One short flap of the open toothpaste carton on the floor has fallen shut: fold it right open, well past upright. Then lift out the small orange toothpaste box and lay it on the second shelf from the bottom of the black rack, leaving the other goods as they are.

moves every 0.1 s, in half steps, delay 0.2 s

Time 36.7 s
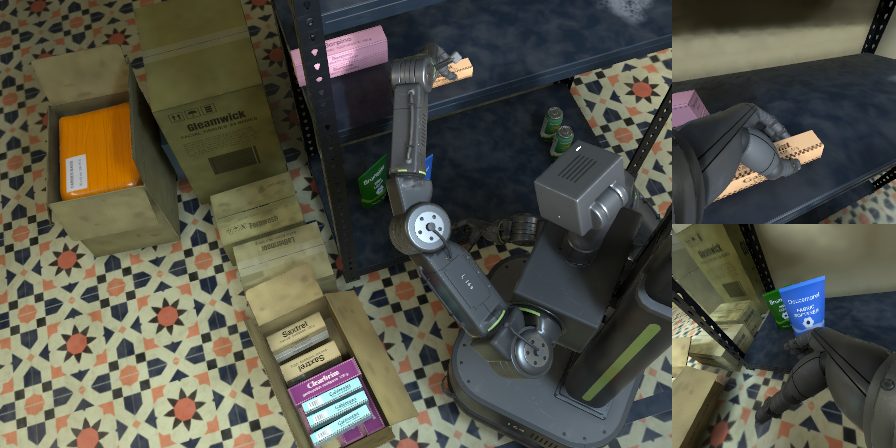C562 R545926458427559465473521594080t513490603i518589604m503590605r489590602l476588586e657889436 L536795498559579514526498403026t513481605i517443605m504443605r490443602l477444592e515789399

L496476496t499502500i500498500m500498500r500498500l500497500
L493458493t500502500i500498500m500497500r500497500l500497500e527482509
L490442490t500505500i500495500m500494500r500493500l500493500e540474510
L491432483t500509500i500489500m500489500r500489500l500486500
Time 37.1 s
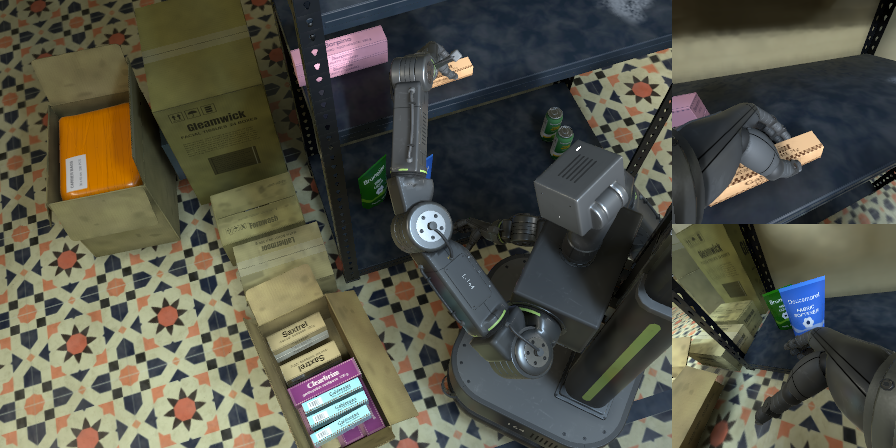C562 R545926458427559465473521594080t513490603i518589604m503590605r489590602l476588586e657889436 L536793498559579515526498403029t512483605i517441605m504441605r490442602l477443592e516789400

L500436459506500500500t500513500i500485500m500485500r500487500l500484499
L508446430510500501500t500515500i501483500m500483500r500484500l500484497
L518458399513500501500t501517499i501484500m500483500r500482500l500486495
L524466380516500501500t501514498i500489500m500486500r500484500l500489495
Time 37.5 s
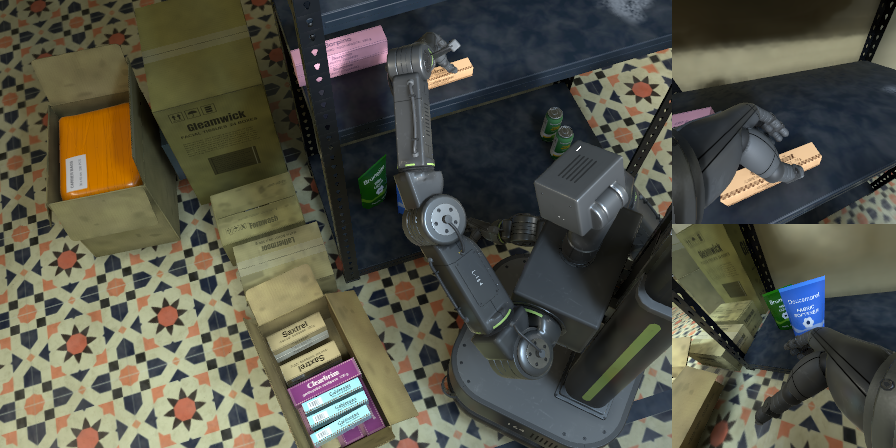C562 R545926458427559465473521594080t513490603i518589604m503590605r489590602l476588586e657889436 L535783495559579515526499403049t512492605i517431605m504430605r489431602l477429592e521784400

L527472380514500500500i500492499
L526476390513500501500l500496498
L520482414508502500500
L515486437506502500500
